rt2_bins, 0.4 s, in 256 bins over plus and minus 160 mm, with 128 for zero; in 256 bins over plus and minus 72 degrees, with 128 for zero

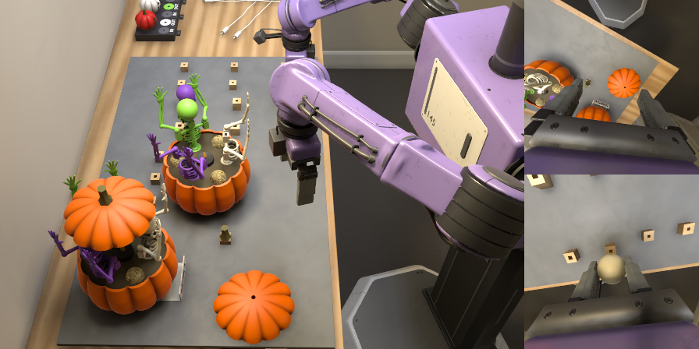R 290 -438 93, 1 0 -100, -27 -96 0, 43. L 424 16 292, 0 0 -100, 0 100 0, 94. Base. Camera 638 666 1100, -15 -63 -76, -97 25 -2

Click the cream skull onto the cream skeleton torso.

0 132 133 182 128 128 128 173 128 128 128 128 128 128 0 128 128 128
